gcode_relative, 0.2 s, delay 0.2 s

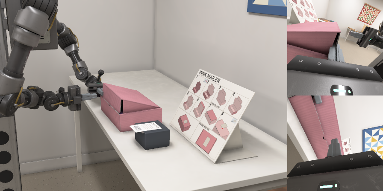R 302 -12 915, 99 15 -3, 3 0 100, 0. L 380 129 882, 3 -100 0, -99 -3 9, 2. Base. Camera -32 -1623 1412, 33 90 -29, 94 -34 1

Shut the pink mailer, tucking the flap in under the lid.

T2 G91 G1 X0.0 Y0.0 Z0.0 A0.0 B0.0 C0.0 S12.9
